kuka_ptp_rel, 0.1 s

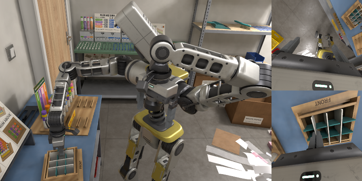R joints 85 37 -110 89 87 -67 -99, 474 -181 79, 0 1 -100, 46 89 1, 2. L joints -15 132 51 105 -42 102 -135, 320 246 493, 0 0 -100, 0 -100 0, 110. Torso joints 472. Base. Camera 719 570 865, -60 -62 -50, -74 67 6

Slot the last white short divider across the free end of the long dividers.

R: PTP_REL {A1 -0.40, A2 -0.06, A3 -0.07, A4 -0.28, A5 -0.23, A6 0.33, A7 -0.10}
R: GRIP(0.0)
